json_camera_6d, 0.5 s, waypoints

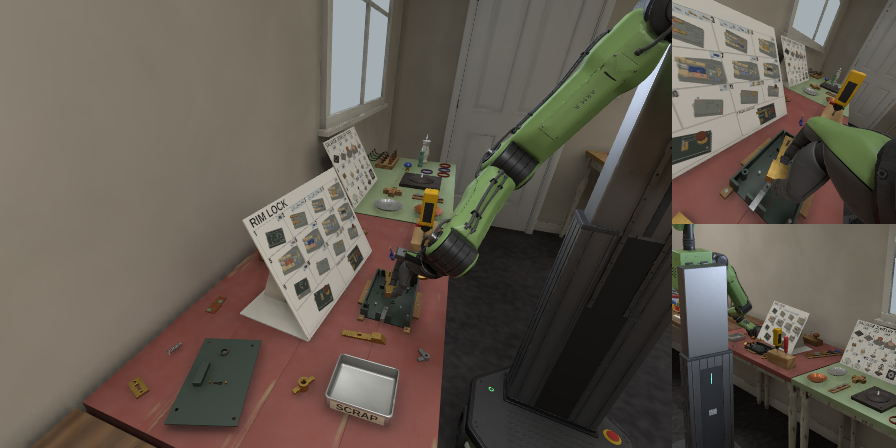R 137 151 743, -32 80 50, 9 -50 86, 12, tips 15 28 124, 15 65 126, 6 45 63, -10 43 56. Base. Camera 550, 3 -89 -45
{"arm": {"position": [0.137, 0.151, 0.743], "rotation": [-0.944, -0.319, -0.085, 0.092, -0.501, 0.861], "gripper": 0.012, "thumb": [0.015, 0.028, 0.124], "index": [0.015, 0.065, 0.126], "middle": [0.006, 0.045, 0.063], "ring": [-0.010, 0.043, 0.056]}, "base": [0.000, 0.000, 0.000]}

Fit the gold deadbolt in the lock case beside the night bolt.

{"arm": {"position": [0.141, 0.153, 0.741], "rotation": [-0.944, -0.326, -0.049, 0.129, -0.505, 0.854], "gripper": 0.000, "thumb": [0.018, 0.046, 0.119], "index": [0.018, 0.047, 0.120], "middle": [0.006, 0.044, 0.064], "ring": [-0.010, 0.043, 0.056]}, "base": [0.000, 0.000, 0.000]}
